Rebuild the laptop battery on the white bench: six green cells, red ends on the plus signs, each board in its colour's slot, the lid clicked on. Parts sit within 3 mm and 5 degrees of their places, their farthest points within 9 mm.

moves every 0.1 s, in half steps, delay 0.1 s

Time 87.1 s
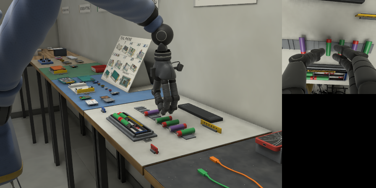C515 R518589520500600500545500411022t500477676i515522678m485521678e454475433

R498496501
hold
R496500501
R494508499
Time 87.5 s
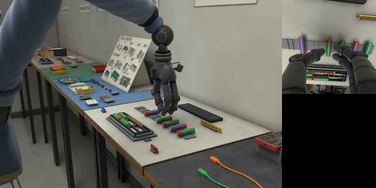C515 R518589520500600500545500411022t500477676i515522678m485521678e454475433

R496518501
R498528501
R497528500
R496524501
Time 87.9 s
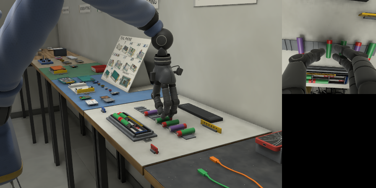C515 R518593520500600500545500411022t500477676i515522678m485521678e455476433

R496514501
hold
hold
hold
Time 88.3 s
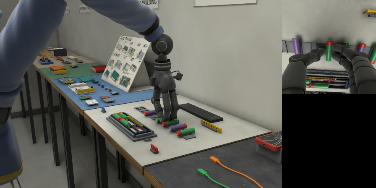C515 R517597520500600500545500411022t500477676i515522678m485521678e457478433

hold
Rt500502500i500498500m500498500
Rt500504500i500495500m500495500
hold
